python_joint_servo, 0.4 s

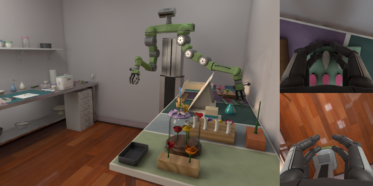R joints 0 -35 39 110 143 114 -116, 421 -197 115, 37 0 -93, -20 -98 -8, 31, tips 18 -24 146, 18 23 147, -18 23 147, -18 -23 147. L joints 77 35 21 26 15 -82 150, 184 799 30, -9 24 -97, 94 35 0, 16, tips 18 17 146, 18 -15 145, -18 -18 146, -18 18 146. Torso joints 819. Base. Camera 1986 924 437, -81 -54 -22, -55 83 1
right.servo_j([0.006, -0.604, 0.685, 1.925, 2.490, 1.986, -2.017])
right.gripper.move(0.031)
right.move_thumb(0.018, -0.024, 0.146)
right.move_index(0.018, 0.023, 0.147)
right.move_middle(-0.018, 0.023, 0.147)
right.move_ring(-0.018, -0.023, 0.147)
left.servo_j([1.342, 0.615, 0.362, 0.451, 0.257, -1.433, 2.610])
left.gripper.move(0.016)
left.move_thumb(0.018, 0.017, 0.146)
left.move_index(0.018, -0.015, 0.145)
left.move_middle(-0.018, -0.018, 0.146)
left.move_ring(-0.018, 0.018, 0.146)
torso.move(0.819)
base.move(0.000, 0.000, 0.000)

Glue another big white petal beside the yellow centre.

right.gripper.move(0.032)
right.move_index(0.018, 0.024, 0.147)
right.move_middle(-0.018, 0.024, 0.147)
right.move_ring(-0.018, -0.024, 0.147)
left.servo_j([1.342, 0.572, 0.432, 0.477, 0.285, -1.499, 2.627])
left.move_thumb(0.018, 0.016, 0.146)
left.move_middle(-0.018, -0.017, 0.146)
left.move_ring(-0.018, 0.016, 0.146)
